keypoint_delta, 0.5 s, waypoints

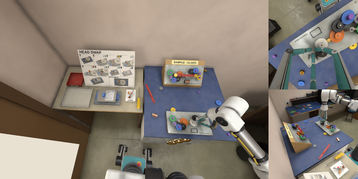R 438 780 175, 0 100 0, -43 0 90, 8, tips 0 -11 199, 9 6 199, -8 5 199. Base. Camera 828, -1 88 48, 100 1 0

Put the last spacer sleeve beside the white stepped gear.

R500500500499501504503501496t500500500i501500500m499500500 B500500500
